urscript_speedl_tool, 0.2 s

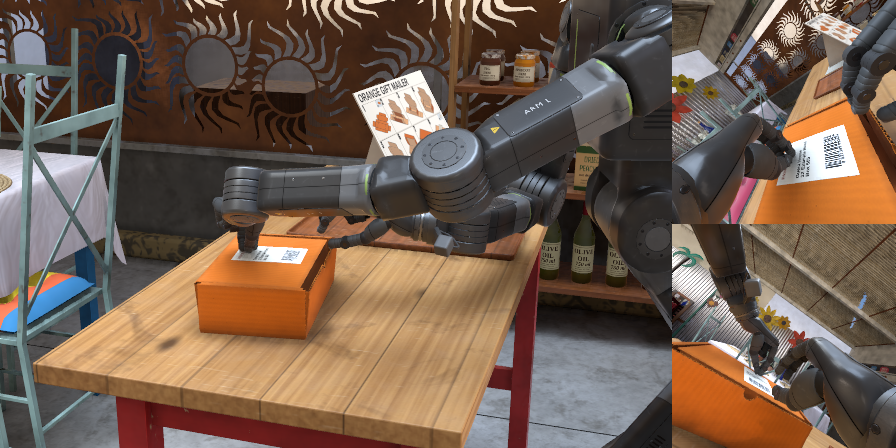R -8 455 1443, -84 53 14, -52 -85 9, 15, tips 15 31 125, 24 62 125, 6 62 125, -10 40 66, -21 39 60. L -144 478 1453, -7 91 41, 17 42 -89, 0, tips 15 -44 123, 24 -50 125, 5 -49 125, -10 -43 56, -22 -42 51. Base. Camera 574, 0 29 96, 100 0 0

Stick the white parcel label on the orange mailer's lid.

speedl(in_tool([-0.082, 0.001, -0.108, 0.00, 0.00, 0.00]), a=5) # right
rq_move(214) # right
set_thumb([0.000, 0.000, 0.000]) # right
set_index([0.000, 0.000, 0.000]) # right
set_middle([0.000, 0.000, 0.000]) # right
set_ring([0.000, 0.000, 0.000]) # right
set_little([0.000, 0.000, 0.000]) # right
speedl(in_tool([0.034, -0.001, -0.030, 0.00, 0.00, 0.00]), a=5) # left
rq_move(254) # left
set_thumb([0.000, 0.000, 0.000]) # left
set_index([0.000, 0.000, 0.000]) # left
set_middle([0.000, 0.000, 0.000]) # left
set_ring([0.000, 0.000, 0.000]) # left
set_little([0.000, 0.000, 0.000]) # left
set_base([0.000, 0.000, 0.00])
